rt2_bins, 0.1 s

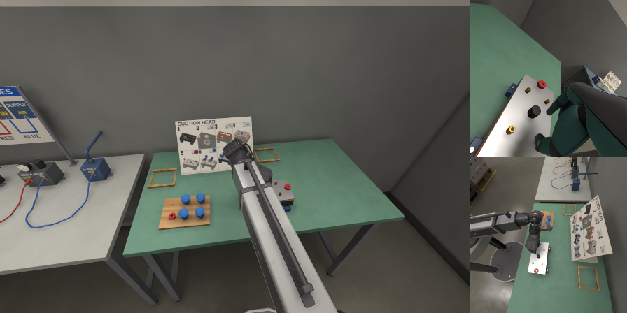R 585 -8 987, -4 -3 -100, -17 -99 4, 19, tips 15 21 122, 15 74 123, 6 36 87, -9 32 78, -18 32 70. Base. Camera 39 163 1612, 77 -7 -63, -9 -100 0

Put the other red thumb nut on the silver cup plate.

0 126 146 128 128 131 142 204 128 128 128 128 128 128 128 128 128 128 128 128 128 128 128 128 128 128
